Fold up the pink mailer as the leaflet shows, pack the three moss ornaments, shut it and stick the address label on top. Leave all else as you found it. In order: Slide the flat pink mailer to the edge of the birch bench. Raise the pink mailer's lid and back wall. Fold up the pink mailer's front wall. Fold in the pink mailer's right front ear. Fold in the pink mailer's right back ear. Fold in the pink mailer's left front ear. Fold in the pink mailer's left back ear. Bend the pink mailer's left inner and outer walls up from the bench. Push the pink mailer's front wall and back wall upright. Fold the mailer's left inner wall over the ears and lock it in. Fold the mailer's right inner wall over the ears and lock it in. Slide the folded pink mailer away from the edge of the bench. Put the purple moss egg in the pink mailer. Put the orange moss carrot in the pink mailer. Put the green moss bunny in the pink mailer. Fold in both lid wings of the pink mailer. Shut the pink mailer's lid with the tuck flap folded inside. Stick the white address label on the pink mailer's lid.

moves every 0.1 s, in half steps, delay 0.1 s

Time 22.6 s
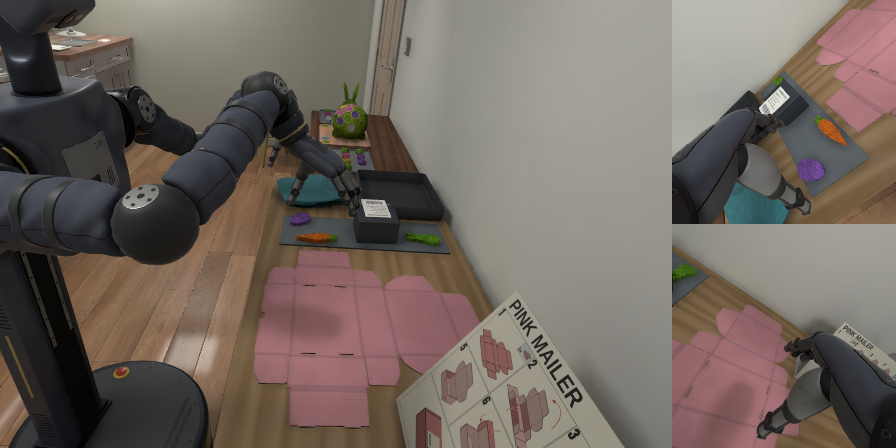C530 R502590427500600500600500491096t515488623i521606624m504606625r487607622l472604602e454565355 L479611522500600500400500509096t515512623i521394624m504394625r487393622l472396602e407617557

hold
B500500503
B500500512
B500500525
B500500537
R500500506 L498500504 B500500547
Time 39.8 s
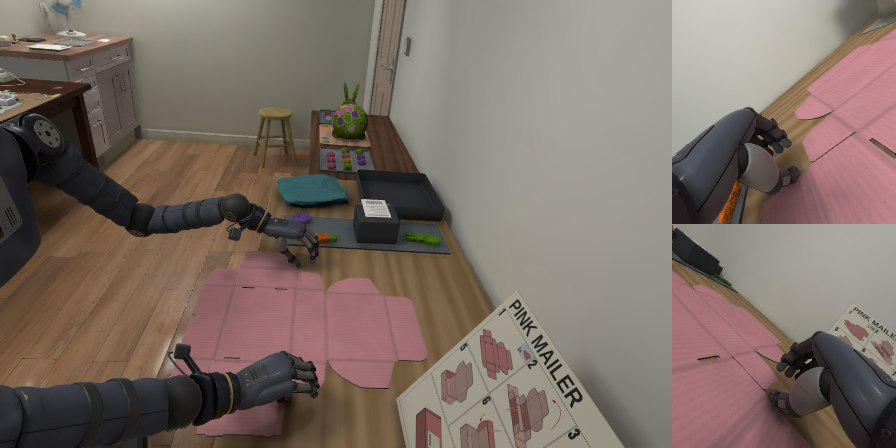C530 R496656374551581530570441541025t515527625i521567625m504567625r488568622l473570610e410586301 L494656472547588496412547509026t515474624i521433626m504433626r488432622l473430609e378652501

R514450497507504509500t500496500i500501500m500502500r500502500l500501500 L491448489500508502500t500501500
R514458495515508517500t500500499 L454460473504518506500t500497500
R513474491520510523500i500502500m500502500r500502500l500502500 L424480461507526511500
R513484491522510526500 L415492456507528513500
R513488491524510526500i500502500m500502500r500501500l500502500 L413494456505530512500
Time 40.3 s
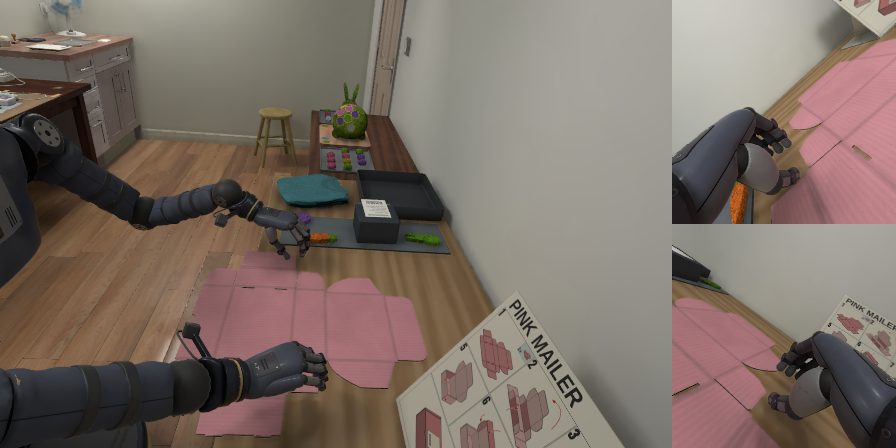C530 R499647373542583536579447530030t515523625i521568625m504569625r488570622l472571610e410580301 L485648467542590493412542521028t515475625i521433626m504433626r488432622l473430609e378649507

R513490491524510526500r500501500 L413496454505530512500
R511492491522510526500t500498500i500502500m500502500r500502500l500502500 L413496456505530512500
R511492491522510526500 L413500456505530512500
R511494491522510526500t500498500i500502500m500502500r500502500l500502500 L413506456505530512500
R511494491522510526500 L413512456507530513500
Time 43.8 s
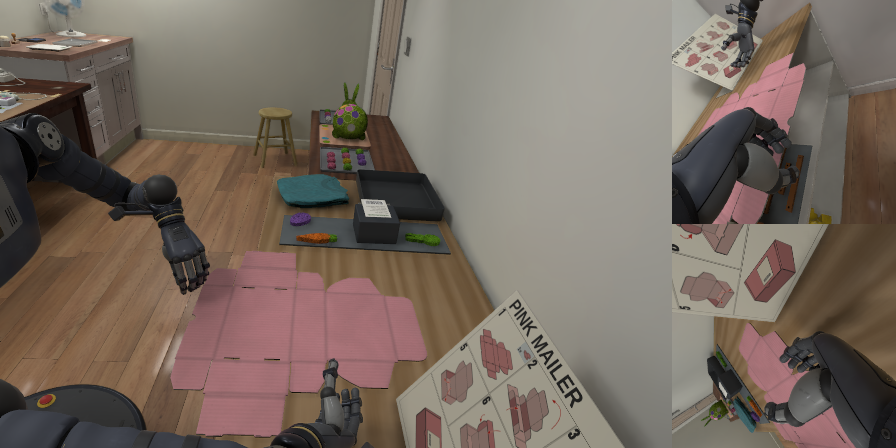C530 R515634360512491599547588502059t515510624i521584625m504584626r487584622l473587610e417604315 L426654438509599489439514578027t515474625i521433626m504433626r488432622l473430609e365645519

Lt536479494i502469499m499483504r499490502l499497500
Lt550460480i504444487m499450500r498468502l495485499
Lt542445463i504441478m500431487r496441490l490466491
Lt509440455i504454473m501439478r496442481l490458482
Lt491457467i502477482r497455474l492463478
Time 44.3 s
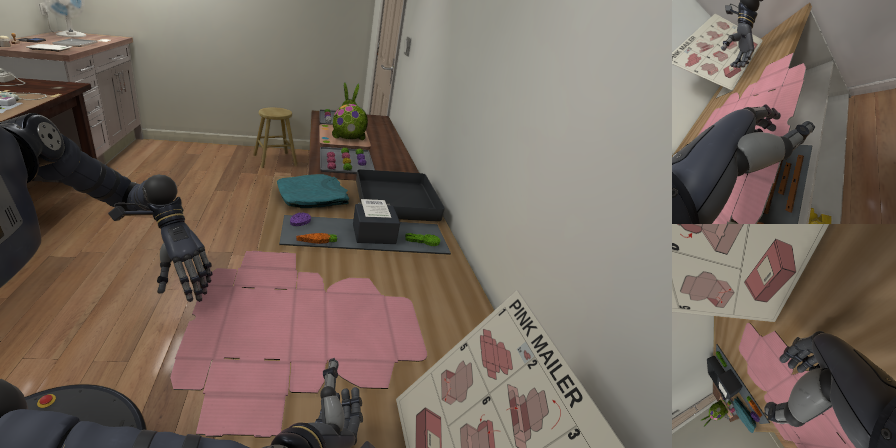C530 R515634360512491599547588502059t515510624i521584625m504584626r487584622l473587610e417604315 L426654438509599489439514578041t569429600i525372612m503375623r485388621l466407606e365645519

Lt491479482i501491491m501486489l497483487
Lt492493495i500497496m500491492r499489490l499492493
Lt496498499m500493493l500496496
Rt500496500i500505499m500502499 Lr500499499
Rt500482499i500520496m500513498r500506499l500502499
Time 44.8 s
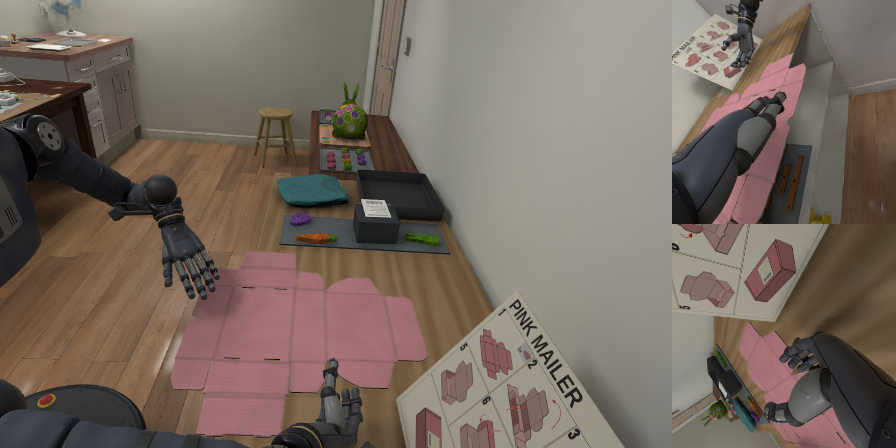C530 R515634360512491599547588502059t515510624i521584625m504584626r487584622l473587610e417604315 L426654438509599489439514578030t556397575i526357597m504348603r482355597l460378586e365645519

Rt500467493i500535489m500524495r500521496l499512495
Rt499462486i500535486m500539486r500535490l498525487
Rt500472486m500535484r500535487l497531480
Rt500483487i500515490r501523489l499523483
Rt501494493r501512493l500512489
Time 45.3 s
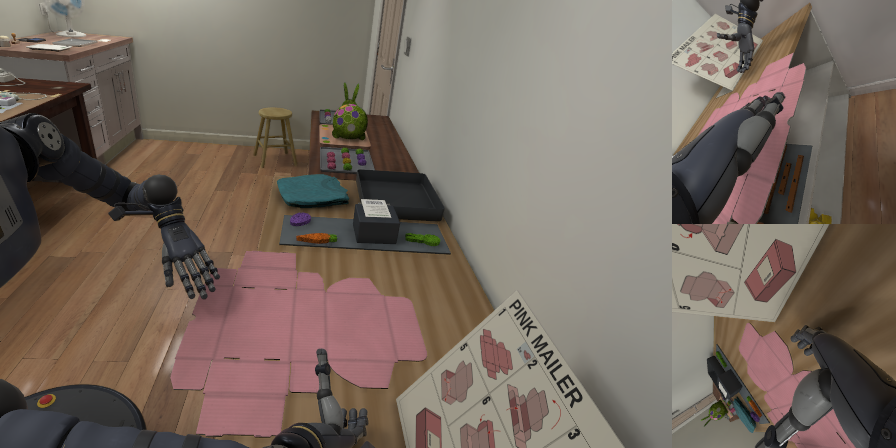C530 R515634360512491599547588502096t514469612i521624611m504625611r487621611l470615595e417604315 L426654438509599489439514578030t555396575i526357597m504347602r482355597l460377585e365645519

Rt501497496r500507495l499507492
Rt501502501i500498502m500498502r500499502l501499502 L500502500
R500504502t500504504i500495504m500495504r500495504 L500520500
R500508506t500506506i500493506m500493506r500493506l502495506 L498544500
R499510508t500511508i500488509m500489509r500489508l501492508 L498552502
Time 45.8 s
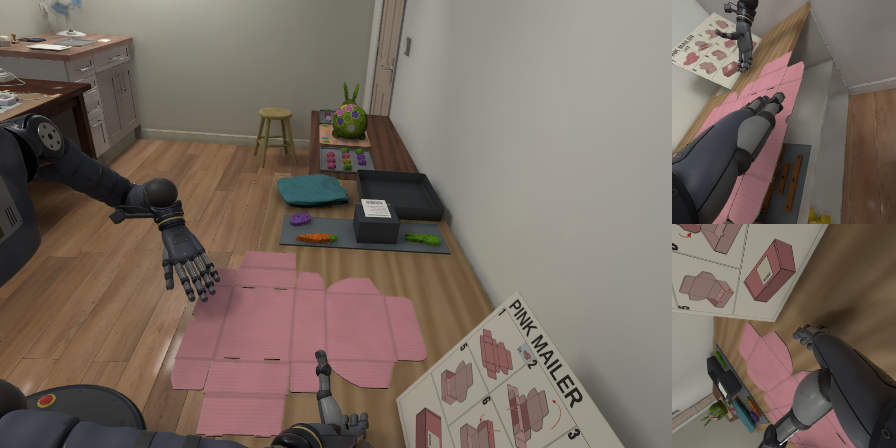C530 R515635360512491599547588502096t515467609i521626610m504627611r488625610l471620589e417604315 L426658438509599489439514578030t555396575i526357597m504346602r482355597l460377585e364646519

R499510508t500511508i500489509m500489509r500493505l501491508e496512502 L498546502
R499510508i500488508m500489508r500488508l500489509e494516502 L500536500
R499510508t500505503i500488507m500488507r500488506l500490508 L500530498
R500510506t500504501i500487506m500488505r500488505l500490506 L502526500
R500510506t500504502i500488504m500488503r500488502 L502522500
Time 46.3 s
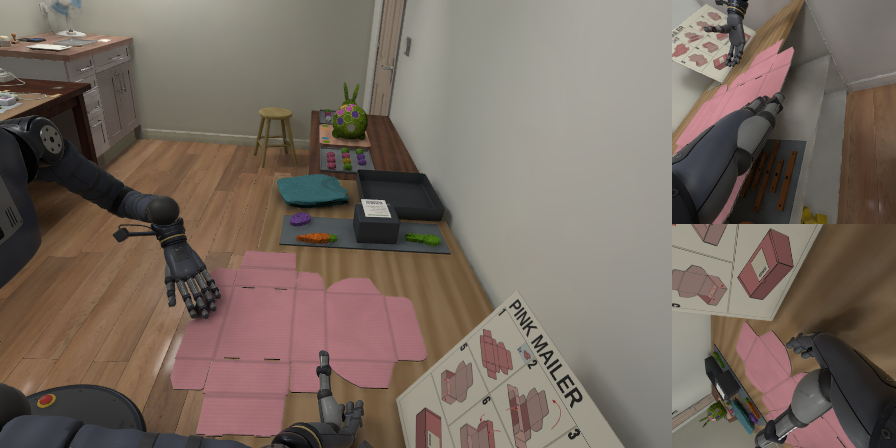C530 R515638362512491599547588502096t515480619i521609622m504610623r488609620l472606601e417607316 L426669438509599489439514578030t555396575i526357597m504346601r482355597l460377585e358648519

R499510508t500508504i500490502m500489501r500489501l500491505 L500524500
R499510508t500508504i500490501m500488501r500487500l500494503 L502524500m499501502
R499510508t500511504i500487500m500487500r500487500l500489503 L502524500m499502502
R499510510t500510502i500488500m500488500r499488500 L500522500
R498508526t500508501i500496500m500495500r499494500l500496501 L500516500
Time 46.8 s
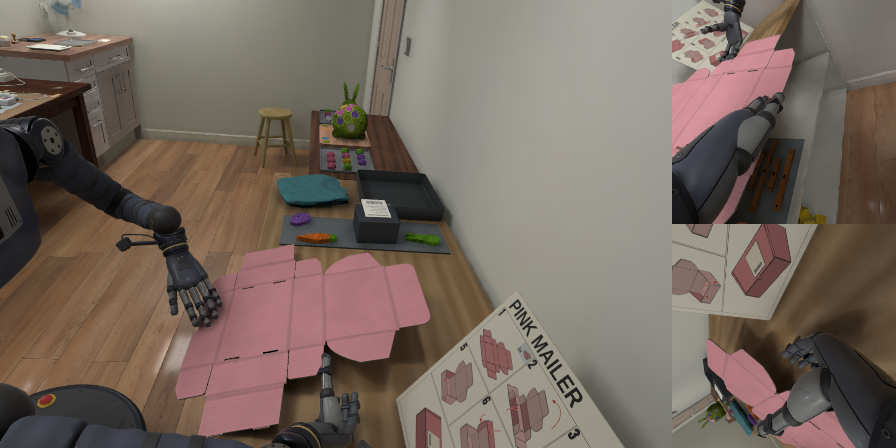C530 R515641364512491599547588502085t515491624i521590625m504591625r488590621l473590609e417608317 L426675438509599489439515578030t555396575i526357597m504346602r482355597l460377585e355649519

R497504548t500512500i500496500m500495500r500496500l500499500 Lr500501501
R498500558t500513500
R498500560t500509500i499500500m500499500 Lm500499500
R498502560t500507501i500495500m500497500 Lr499501502
R500502560t500502500i500499500m500499500
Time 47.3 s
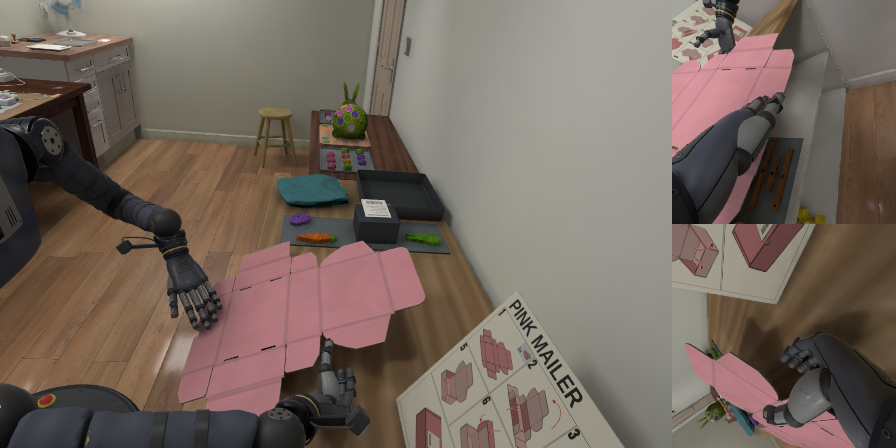C530 R514641378512491599547588502064t515507624i521586625m504585625r488584621l473587609e417610318 L426676438509599489439515578030t555396575i526357597m504346602r483355597l460377585e355650518

R500500560t500506500i500497500m500498500 Lm500500499
R498500560t500499500i500501500m500501500 Lm500498498r499500501
R499500538t500501500m500501500 L500478500r499500500
R499500514t500499500m500501500 L498452500m500498498
L498438500m500498497
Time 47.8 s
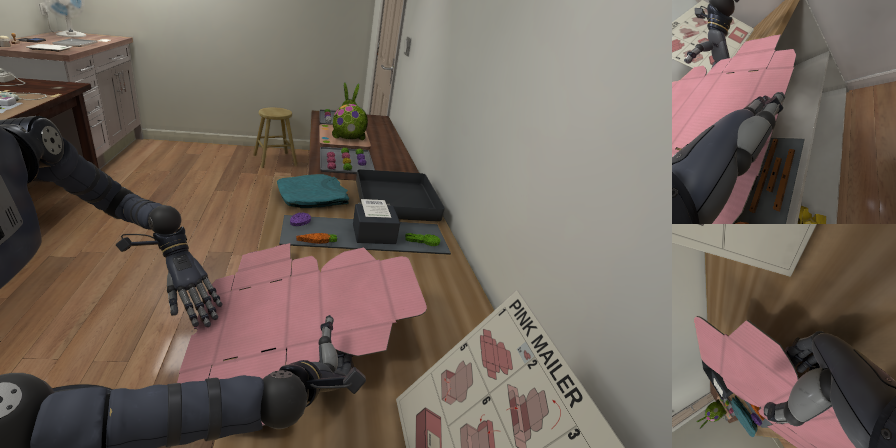C530 R514642392512491599547588502060t515510625i521584625m504584625r488584621l473587609e419611322 L426673438509599489439515578030t555396575i526357597m504346602r482356599l460377585e355649519

L498438496500498502500r500498498
L517452481502488502500m500500499
R500500500 L543470463502478502500m500501502r500498497
L559484452502470504500r500498498
L562492448504468504500r500500499
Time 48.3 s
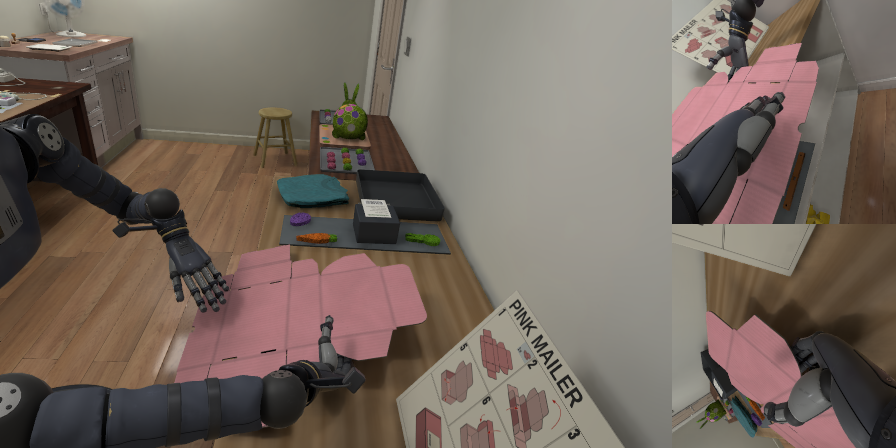C530 R513642392512491599547588502060t515510625i521584625m504584625r488584621l473587609e419611322 L432660433509599491430513570031t555396575i526357597m504345601r482355597l460377585e367650513

L560492448504468502500r500501501
L560494448502468502500
L557504452502470502500
Ri500499500 L551516457504474502500
L530532474502484500500
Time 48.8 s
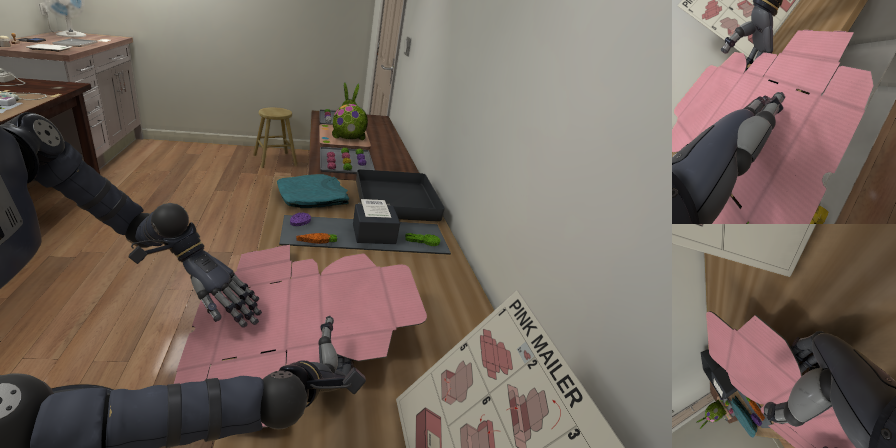C530 R514642392512491599547588502060t515510625i521584625m504584625r488584621l473587609e419611322 L449660419507600496412508546030t555396575i526357597m504346602r482355598l460377585e383654491

L511544491500494498500
L500548502m500502502
L498546504m500503503
Rm500499500 L498538502m501504504
Ri500497500 Lm501506506
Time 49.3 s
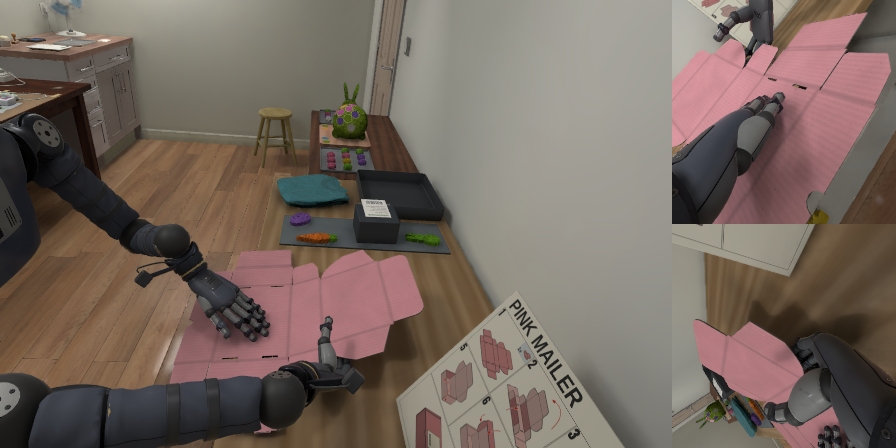C530 R513642391512492599547588502061t515510625i521585625m504585625r488584621l473587609e419611322 L452668417511599495410512542033t555396575i526355595m504342596r482353594l460377585e381656487

Rm500498500 Lm501505506r501503504
Ri501496500 Li501502503m501505506
Rm500497500 Lm501506507r501504505
R498492504497494492500 L498518502i501503504m501506508r501504505
R491482507493484482500 Lm501507509
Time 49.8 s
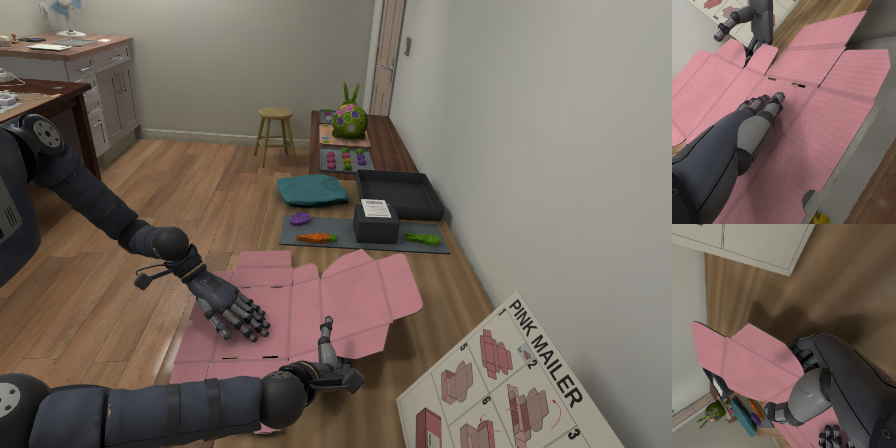C530 R513642392511492599548588502060t515510625i522585625m504585625r488584621l473587609e419611322 L452669417512599495410513541034t555396575i527355595m504342595r482352594l460377585e380657488

R483476509492482473500i500496500m501498500 Li501504504m501508510r501505506
R476474506492484469500l500499501 Lm501508510
R470474502492486469500i499497500 Lm501509511r501506506
R466476500490488469500m500498500 Li500504504r501506506
R466480500490488469500 Lm501510512r501507507
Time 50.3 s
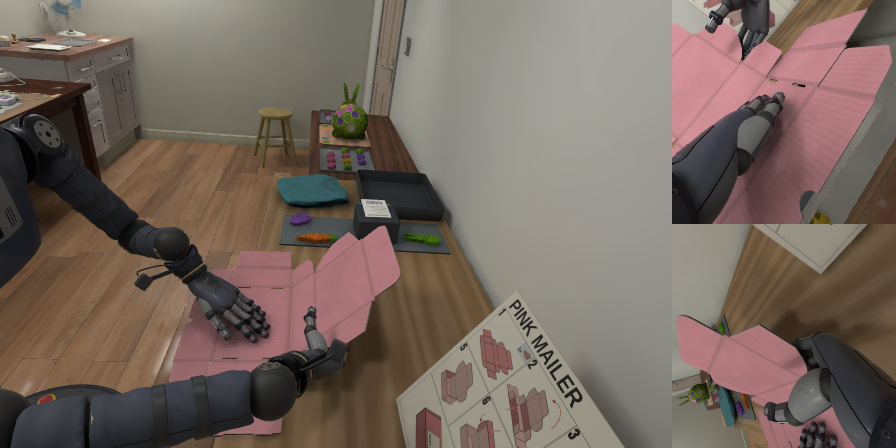C530 R506635393495499600569572504059t515510625i521583625m505584625r488585621l473586610e416611317 L452669416512599495410513541032t555396575i527356596m505343598r483354596l460377585e380657488

R466484500490488469500 Li500503504m501511512r500506506
R466488500488490469500l500500499e478494464 Lm500512513r500506507
R466492502488492471500i500499500l500501499 Li500504504r500505506
R466496500488492471500r499498501 Li499503503m500512513
R466498500488492469500i500500499
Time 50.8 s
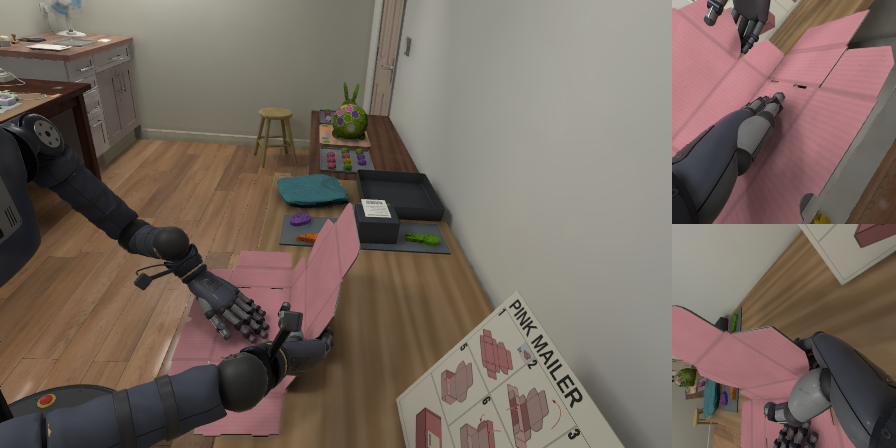C530 R496631393488513598587549504058t515510625i521582625m504584625r488585621l473586609e411610307 L452669416513599495410514542030t555396575i527358598m505345600r483356599l460377585e380657488

R466500500488492469500m499498500 Lr500504504
R466502502488494469500r500498500 Lm500512512
R466506502486496469500i500500501
R464508500486496469500t500501500r500500499l500499500 Li500501502r500503503
R464510500488496471500r500498499
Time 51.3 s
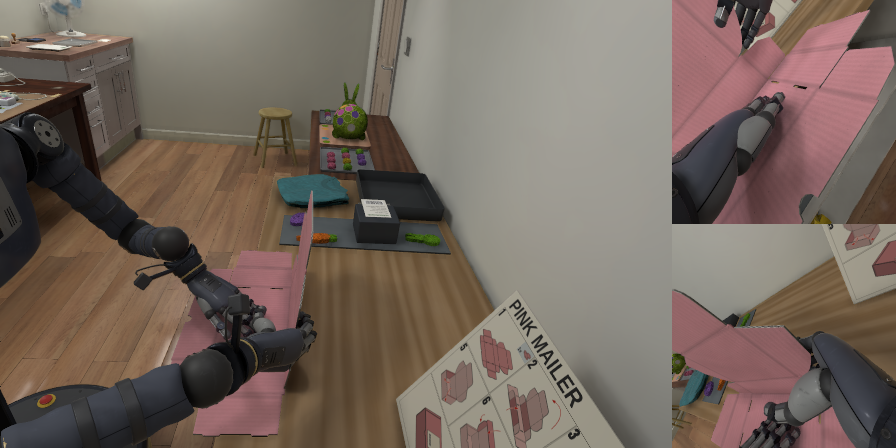C530 R487632392489529595598520505059t515510625i521583625m504584626r487585622l473587609e404611299 L452669416513599495410514542030t555396575i527358598m504346601r482357599l460377585e380657488

R464512500488498471500i500499500m500499500r500500499l500499500 Li500501501r500502502
R464512500488500469500t500504500i500498500m500498500r500499500l500494500 Li499502502
R464516500490500467500t500508499i500496499m500497499r500499500e476492476
R464518502490500467500t501513499i500493500m500496499r500498500e481488481 Li499501501r500502502
R464520502490500469500m500496499e489460481
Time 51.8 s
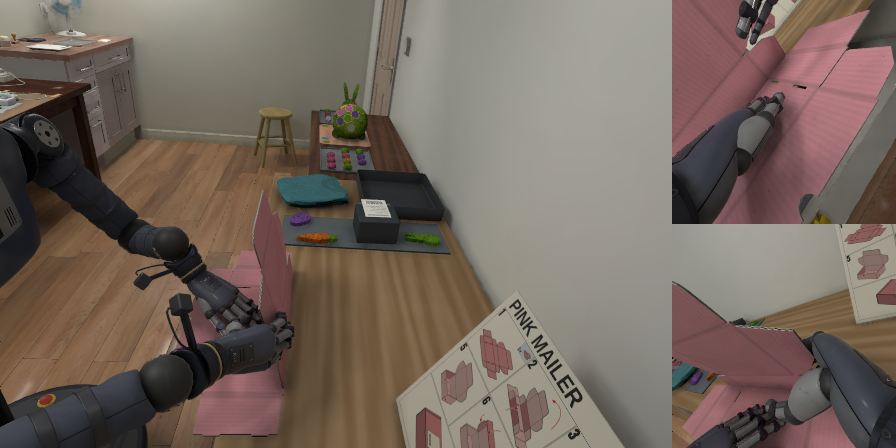C530 R477635392499541591599490506052t515515624i521581625m504583625r487585621l473580609e397610292 L452669416513599495410514542030t555396575i527357598m504345601r482356598l460377585e380657488

R462522501492502467500t500496500i500501500m500497500r500495500l500503500e501450486
R462528499494502468500i500502500m500497501l500503500e497472490 Li500501500
R460538499494502470500l500502500 Li500500501m501513512r500502502
R458544499496502470500r500496500
R470534500497502480500r500496500 Li500501501m501514513r500502502
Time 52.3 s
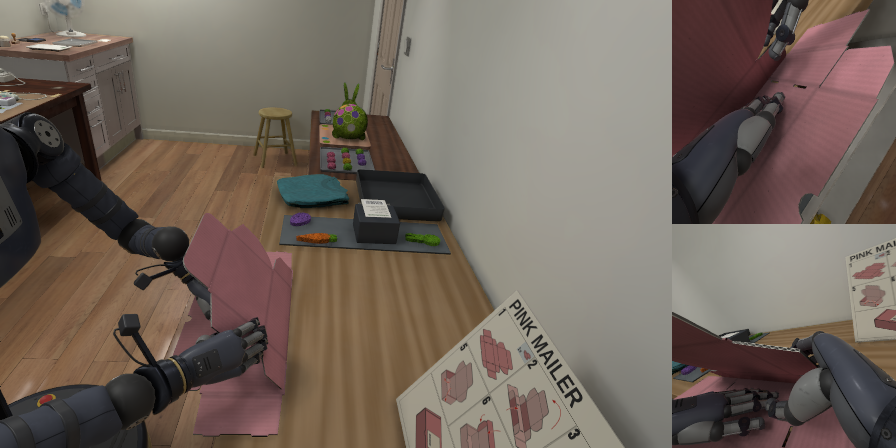C530 R466643392515544588591459505051t515514624i521580625m504580626r487583622l473583609e395603288 L452669416513599495410514542031t555396575i527356597m504345600r482356598l460377585e380657488

Rl500501500 Li500503503
R514492501501498512500m500499499 Li500504504m500514513
R536472502504496528500t500498500i500501500m500500499 Li500500499m500515514r500502502
R546464503506498534500l500501500 Li500499498
R546466501506498534500t500498500i500502500m500503500r500499500l500502500 Li500499497m500515514r500501502
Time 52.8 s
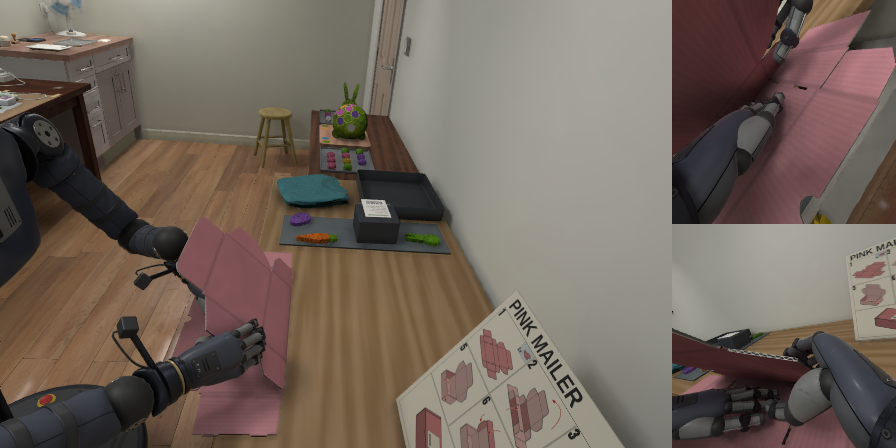C530 R468641392511544589593465505052t515513624i521581625m504580625r487580622l473583609e394604288 L452669416513599495410514542029t555396575i527358599m505347601r482357599l460377585e380657488

R544474501506498534500e503528510 Li500499497
R540482499508500533500m500501500r501500500l500500501e501544514 Li500499497r500501501
R536486496510500531500t500498500i500502500m500502500r501502500l500501500e511526517 Li500499497r500500501
R538486499510500531500t500499500i500501500m500501500l500499500e519506517 Li500499496r500499500
R538488501510500531500t500497500i500503500m500503500r500505500l500503500e523502520 Li500498495m500516515
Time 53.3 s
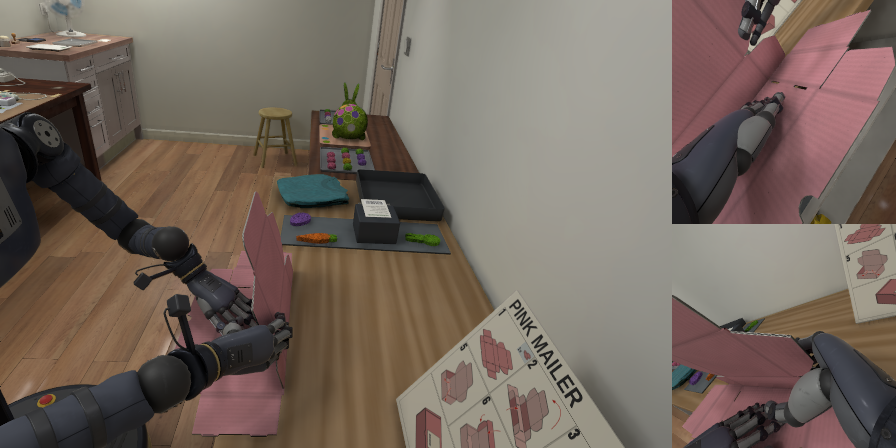C530 R478635392497539592600495505057t515511624i521583625m504583625r488582622l473585609e397609292 L452669416513599495410514542030t555396575i527357598m504346601r482356598l460377585e380657488

R536492498512500533500t500499500i499500500m500501500r500502500l500502500e525500522 Li500499495m500516515
R536494498512502533500t500496500i500504500m500504500r500506500 Li500499498
R538494501512502531500t500499500i499500500m501500500r499501500l500501500 Li500499501m500516516
R542500501512504531500t500492500i500508500m500508500r499508500l500505499 Li500499501r500499499
R548508501512504531500t500496500i500503500m500503500r499500500 Li500501503
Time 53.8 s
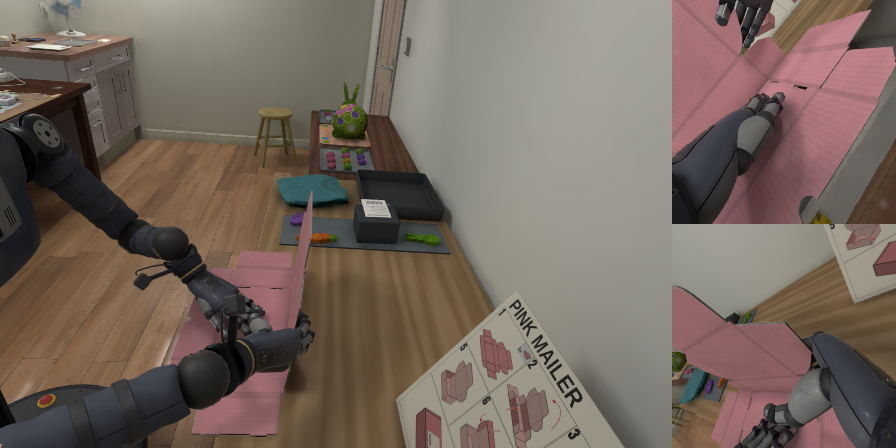C530 R487632392487526596597525506063t515508624i521585625m504586625r488588622l472589609e403609298 L452669416513599495410514542031t555396575i527355594m505346601r482356599l460377585e380657488

R558522500510504525500t500492500i501508500m500508500r500507500l500506498
R564542500507504516500t500488500i500510500m500512500r500510500l500510495 Lr500498497
R548542501503502508500 Li500501501m499516515
R522522501t500492500r500508500
Ri500503500l499505498 Lr500500499
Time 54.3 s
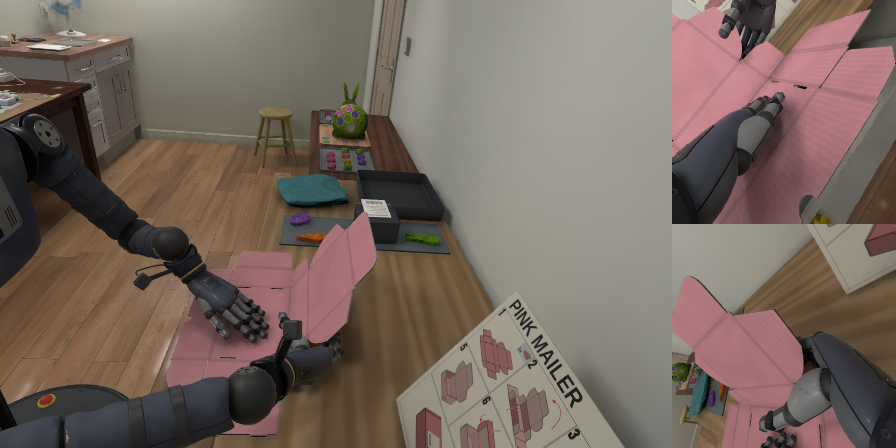C530 R501638393486516598591541506092t515493624i521599626m504601625r487600622l473597606e412615311 L452669416513599495410514542031t555396575i527356597m505346601r483355598l460377585e380657488

Lm499517516
hold
hold
hold
R506504500 Lr500499497
hold
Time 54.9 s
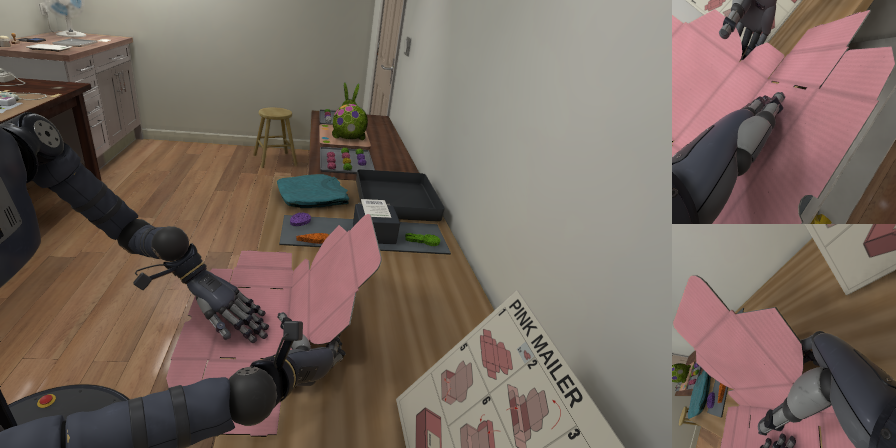C530 R501638393486517598591540506095t515492624i521602626m504602625r487602622l472601604e412615311 L452669416513599495410514542030t555396575i527357597m504346601r482356599l460377585e380657488

Lm500517516r500499497
Lr500499496
Lr500498495
R502502494 L498518504r500496493
R504502474 L500504500505498512500r500499500
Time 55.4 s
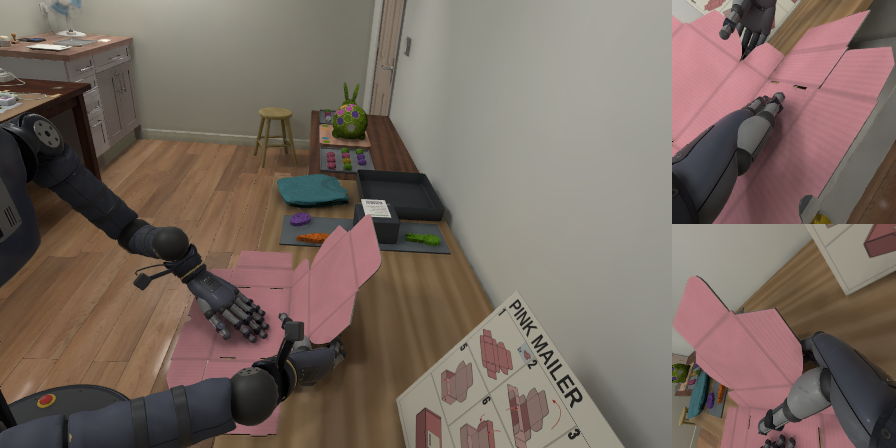C530 R501639393486517598591540506095t515492624i521602626m504602625r487602622l472601604e412615312 L452669416513599495410514542031t555396575i527357597m504346601r482355597l460377585e380657488

R505502454 L504490496505496512500
R504502446 L511482493503496512500m500516514r500503505
R504500446e491492483 L512474495m500516512
R503498448 L508460499
R504498446 L500448504m500507504
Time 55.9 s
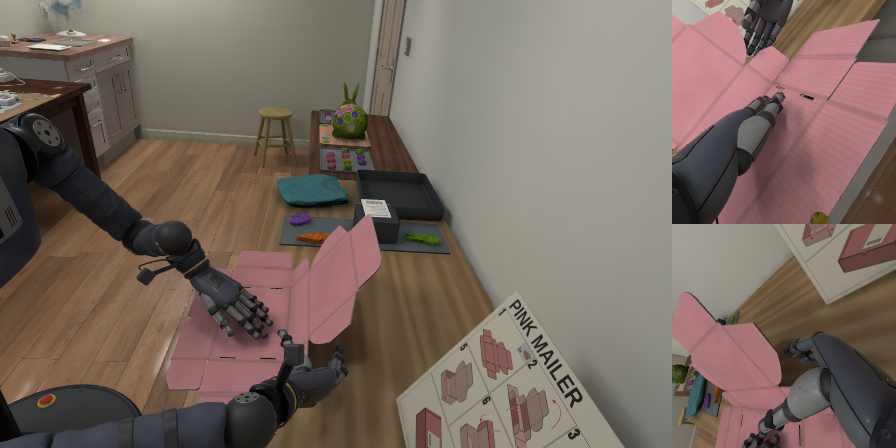C530 R502639382486517598591541506095t515492624i521602626m504602625r487602622l472601604e410615308 L454664415509600496409510540024t555396575i527357597m505359614r482355597l460377585e385655484

R502502446 L477444514m500493494
R501500452 L460450523m500487490
R500498474 L473472518m500486489
Lm500490491
R502502500 Lm500493493
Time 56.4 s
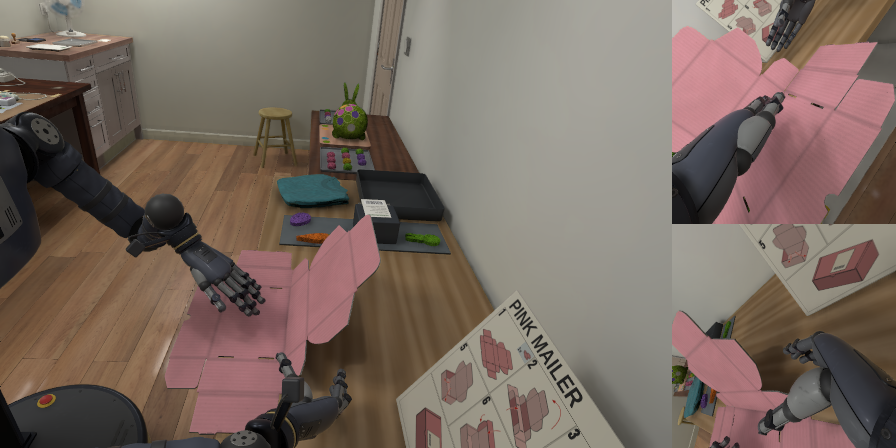C530 R503639369486517598591540506095t515492624i521602626m504602625r487602622l472601604e408614306 L449651418508600497409508540026t555396575i527357597m505354609r482355597l460377585e388652485

L500500498
hold
hold
hold
R498500500
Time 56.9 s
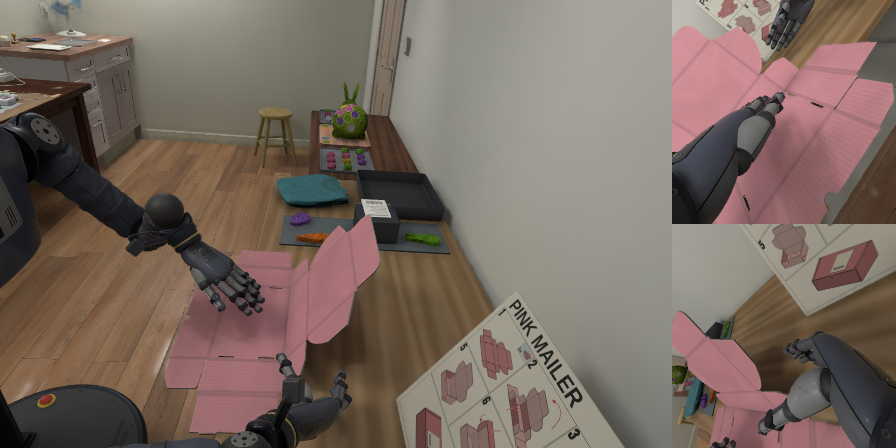C530 R503639369486517598591540506095t515492624i521602626m504602625r487602622l472601604e408614306 L449651418507600497409508540030t555396575i527357597m504347602r482355597l460377585e388652485

R496498500
hold
hold
Ll499499498
Lt506503501i500501501
Lt526524510i498504504m500503502r501501501l500498498
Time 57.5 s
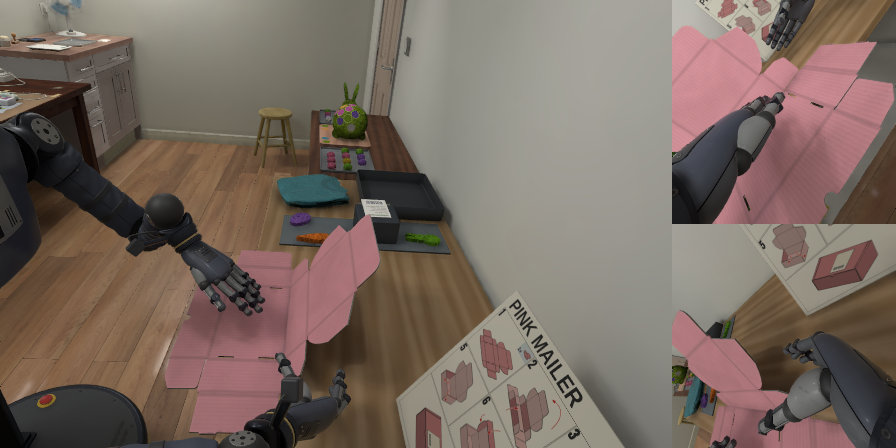C530 R502639369486517598591540506095t515492624i521602626m504602625r487602622l472601604e408614305 L449652418507600497409508540030t555396575i527357597m504347602r482355597l460377585e388652485

Lt529557527i496508507m500511506r502505503l502498498
Lt506589538i495509507m500516505r503507504l505498498
Lt462604531i496509506m499515503r504511505l507499499
Lt433590509i498506504r503506502l507499500
Lt446554495m500505500r502504501
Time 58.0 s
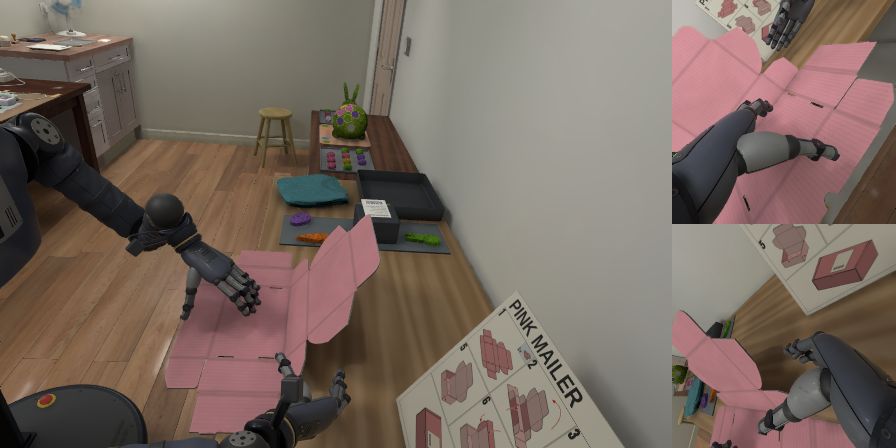C530 R502639369486517598591540506095t515492624i521602626m504602625r487602622l472601604e408614305 L449652418507600497409508540096t561496617i521368606m504365608r486365603l466375584e388652485

Lt470526489m500504500r501503501
Lt489509493i500501500
Lt497504496l501500500
Rt500501500i500501500m500499500l500503499 Lt497500498i500502502m500502501r500502501
R482500497492498493500t500503501r500498500l500499501 L506498504500508500500t499497501i500502501r500503503l501502503
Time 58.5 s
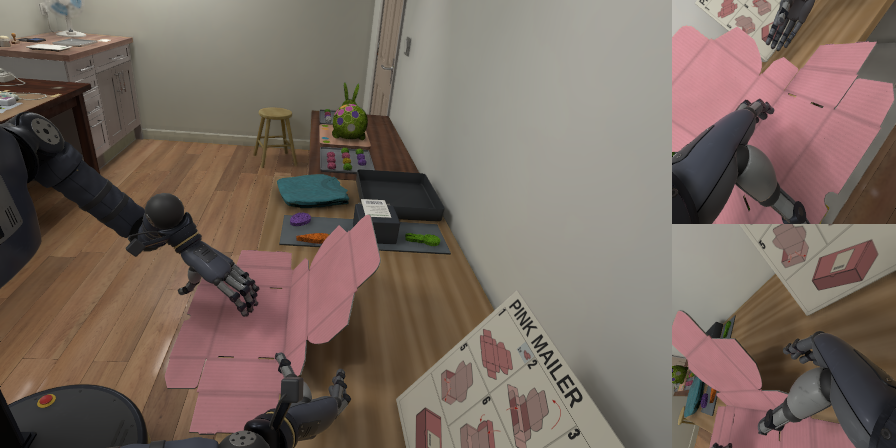C530 R502639369486517598591540506095t515492624i521602626m504602625r487602622l472602604e408614305 L449652418507600497409508540096t516536607i521371607m504370608r488369604l469375583e388652485

R453500491481496485500t500510502i500497501m500497500r500496500l500497502 L517494509502520500500t499492505i500505503m500503501r500505505l502504505
R433498485475496478500t500503500i500498500m500497500 L523492514502526500500t500496504i500506504m500505504r500505504l501503504
R429496485474494476500m500497500r500497500l500497501e442474436 L523494514502528502500i500503503m500504504r500505504
R430498491474492476500t500499499i500500499m500497500r500498500l500498501e446468444 L523494516502530502500t500500502i500502503m500503504r500506504l501502502
R434498496476492476500t500501499i500502498m500497500r500498500 L525494516502530502500t500497502i500502503m500504504r500505504l501503503
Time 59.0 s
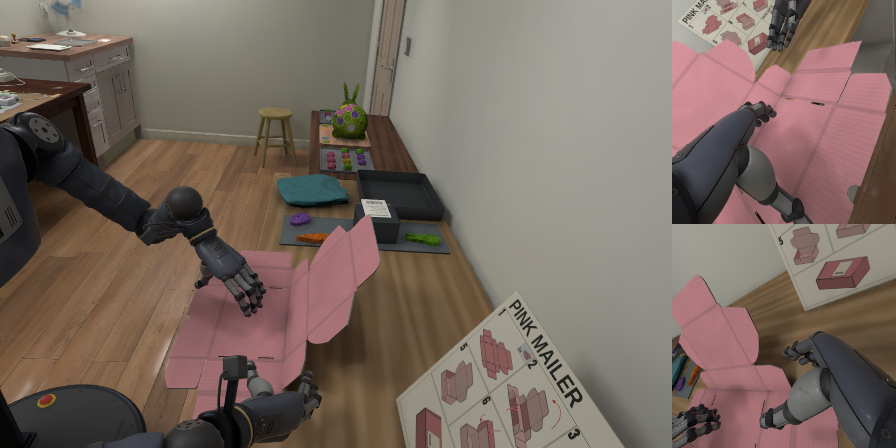C530 R490639366487535593596527503085t515497625i521597627m504598625r487599622l472598606e397610293 L453650421506600497417506556096t515531611i521376611m504375612r488375609l470379588e391649489

R434498502476494476500t500502500i500503499m500499500r500498500l499500500 L525492516502528500500t500493505i500504504m500505504r500505504
R433500510474494476500t500511501i500502499m500497500r500497500l500499500 L523492514502528500500t500496502i500506504m500506504r500504503l501503503
R435500520474494476500t500503500i501505498m500496500r500497500l500498501 L523492514502528502500t500493505i500507505m500506504r500505503l501508507
R438500528474494476500t500502500i501498498m500496500r500496500l500499501 L525494514502528502500t500493504i500507504m500506504r500505503l500508507
R440502534473492478500t500499499m500496500r500496500l499500500 L525494514502528500500t500492504i500506503m500505503r500505503l500508507
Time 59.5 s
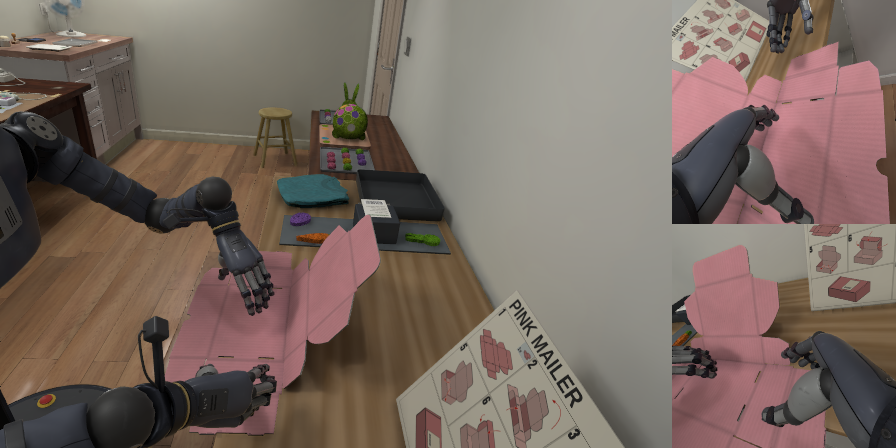C530 R470640368495561579600502505075t515504625i521594627m504593625r487594622l473593608e385602282 L461648425503600498438503579096t515524617i521383618m504382618r488383616l472386594e396642493

R439502538474492476500t500501500i500497498m500497500l500499501 L523494514502528500500t500494503i500506503m500505503r500504503l500505504
R437502540474492476500t500503500i500505499m500498500r500498500 L523492514502530502500t500494504i500504503m500505503r500504503l500505504
R437502540474494476500t500514500i500499501m500495500r500496500l500497501 L523492514502530502500t500494503i500503502m500505503r500504503l500505503
R441502540474494476500t500503500i500496500m500496500l500497501 L523494514502528502500i500504503m500504503r500505503l500505503
R441502542474494476500t500501500i500496500r500496500l500498500 L523494514502528502500t500494502i500506503m500505502r500506502l500504503
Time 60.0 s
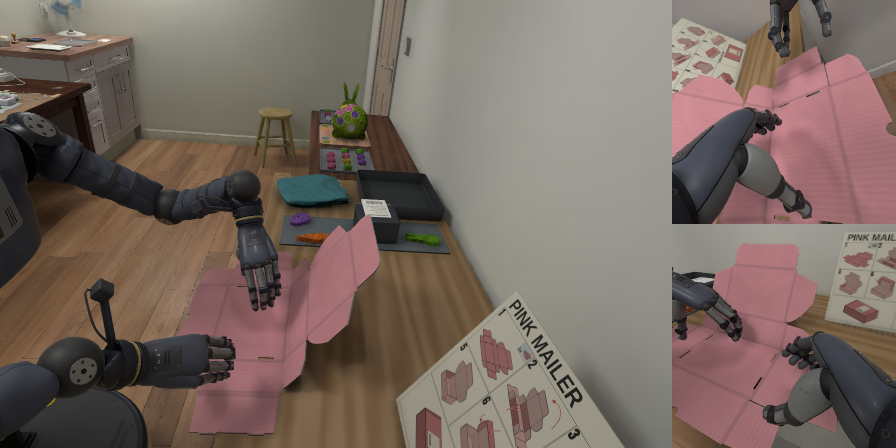C530 R453641377506579561597482513066t515510625i521594626m504588625r487589622l473589609e380600279 L467646429501600499463501593096t515514622i521390622m504390623r488390620l472395602e403635493

R445502544474494476500t500499500i500500499 L525494514502528500500i500506503m500505502r500507501l500501501
R449506547474494474500t500510499i500501500m500498500l499501499 L523498514502528500500t500497501i500506502m500505501r500506500l500502501
R458512551474492474500t500502500i500497500m500497500r500497500l499501499e540534529 L521510513502526500500i500504501m500504500r500505500l501504502
R470518558474492476500t500501500i500495500m500496500r500496500l499501499e555542544 L519524511502524500500i500506501m500505500r500505500l500503501
R480520565474494476500t500501500i500499500m500499500r500497500l499500499e566550559 L515538509502518502500t500495500i500505500m500505500l500503502
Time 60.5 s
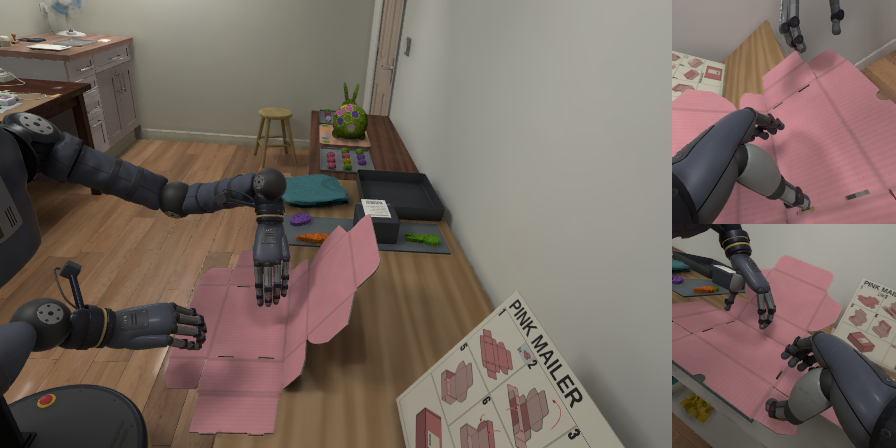C530 R439644390524588541590464526058t515514624i521589626m504585625r487585622l473584611e385608283 L473647433500600501488499599096t515508624i521398625m504397625r488399622l472400604e409628490

R481524567476494476500t501512499i500497500m500498500l499501499 L510548505502510502500m500505500l500502501
R484530563475494478500t500501500i500497500m500497500r500497500l499504498 L506546502502506500500t500490502i500503501m500502500
R486540557477496480500l499504498 L502538502t500499500i501500500l500496498
R489552539485496485500i500496500l499504498 L498532502m500501500l500500501
R495562518i500496500l499504498e495532520 L498528500
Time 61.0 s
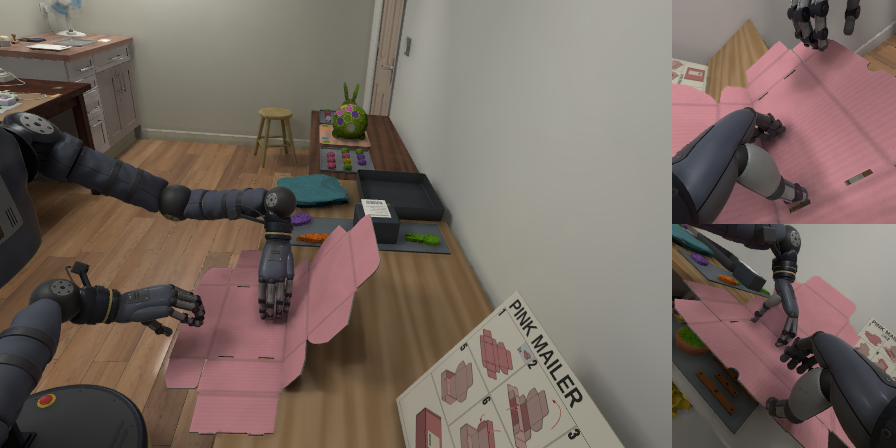C530 R435652406541589523579454539053t515515625i521585626m504581625r487581622l473582611e400623302 L476658434500600502497498600083t515501625i521404626m504402625r488402622l472400605e409629488

R514550503i500496500l499504498 L498528500
R538526499t501509499m500497500l499500498 L500528502i500499500
R542496499500508500500t501512499i500497500m500496500 Lm500501502
R528472498500520498500t500500499i500499500m500499500r500499500l500500499
R522454497500524500500t499497500i500498500l499500499
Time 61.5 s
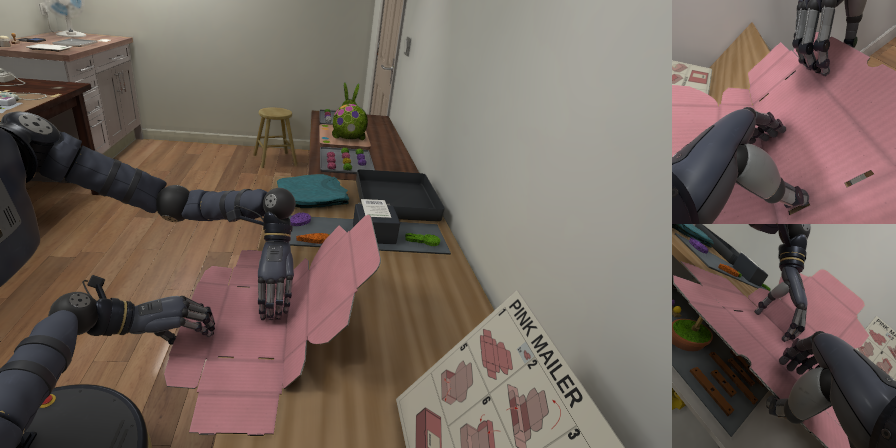C530 R441659407543588520580452537046t516518624i521580626m504578625r487580622l473582610e400627306 L476658434501600499497501600085t515504624i521404626m504403624r488402622l472403606e408630488

R526446498497522508500m499500500l500501500e536484532 Li500498499
R532446498497520516500t500505500i500498500m500498500r500493500l500492500e544470533
R542450497497518520500t500514499i500495499m500496499l500493500 Lt499499500m500500502
R550462497497518522500t501523497i500491499m500495499
R558474498499518522500t502532493i500487497m500493498 Li500501500
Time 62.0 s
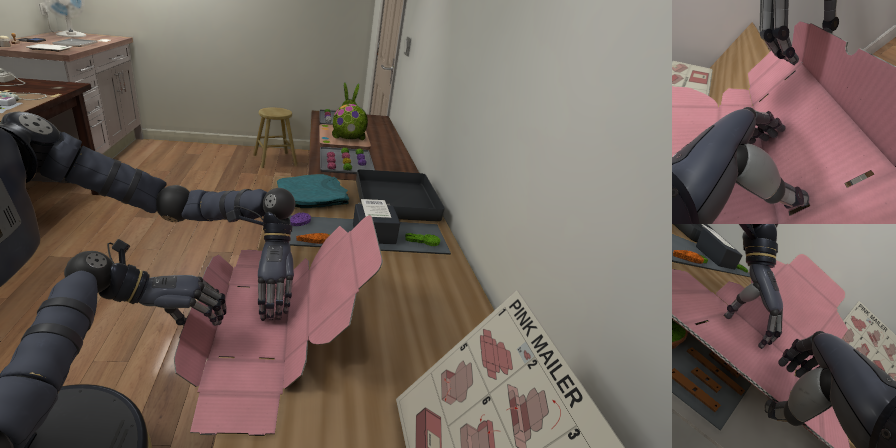C530 R449646405536593510590463521046t515514624i521576625m504576625r488574622l473576609e409623314 L476658434501600499496501600087t516504624i521402625m504403624r488402622l472403606e408630488

R564488498503516522500t502526494i500491498m500495499
R566502498503516522500t502524493i500493498m500496499 Lm500500503
R562518496503516520500t501509497i499500500m500499500
R556528496505516518500t500502499i500502501m500501500e509498517 Lm501500503
R538526497505510512500t499494502i500505502m500503501e505498510
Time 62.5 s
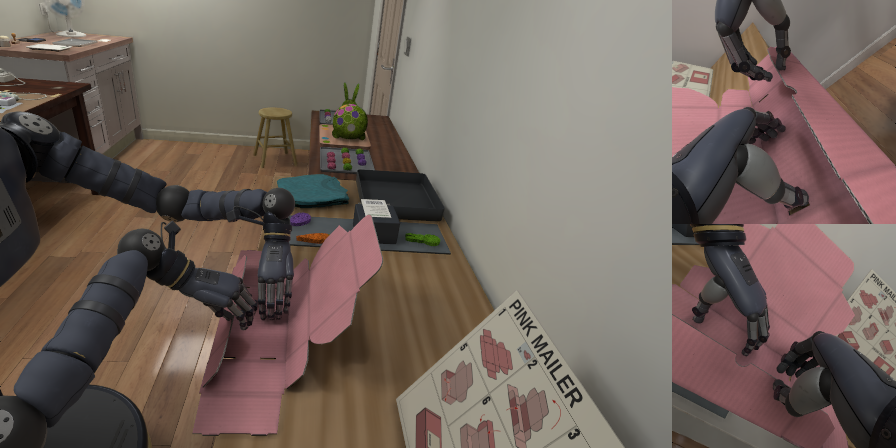C530 R463646405518598507598482506013t517539620i521565623m504570623r488573622l472575609e415620321 L476658434502600499496501600086t515503624i521403625m503403625r488402622l472403606e408630488

R520514497t499490503i500507502m500504501 Lt499499500m501500502
R494500498498498496500t499491503i500505501
R468486500495490488500t498491503m500501501
R450482503495484482500t499490502i500503500m500501501r500502500l500502500 Lm501500502
R444488502495484480500i500501500m500499500r500500499l500501500 Lt498499501
